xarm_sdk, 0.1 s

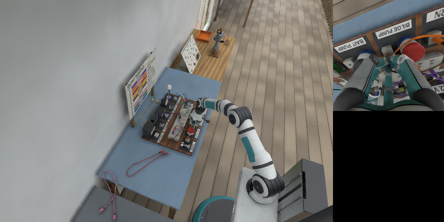R 548 -464 879, 12 4 -99, 94 32 13, 0, tips 0 -6 143, 7 -3 143, 7 5 144, -5 7 145, -7 -2 144. Base. Camera 417 582 2196, 22 -62 -76, -93 -38 4
arm.set_servo_cartesian([547.5, -464.2, 878.9, 172.6, 0.1, 108.9])
arm.set_gripper_position(0)
arm.move_thumb(0.0, -6.3, 143.3)
arm.move_index(6.5, -2.7, 143.4)
arm.move_middle(7.0, 4.9, 144.2)
arm.move_ring(-5.3, 7.2, 144.6)
arm.move_little(-7.0, -1.7, 143.7)
base.move(0.0, 0.0, 0.0)

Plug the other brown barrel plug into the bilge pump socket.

arm.set_servo_cartesian([546.4, -463.5, 868.5, 172.6, 0.1, 108.9])
arm.set_gripper_position(197)
arm.move_thumb(0.0, 18.8, 122.1)
arm.move_index(-27.2, 9.2, 108.2)
arm.move_middle(-17.6, -24.5, 106.5)
arm.move_ring(17.5, -23.9, 106.6)
arm.move_little(27.6, 9.0, 108.0)
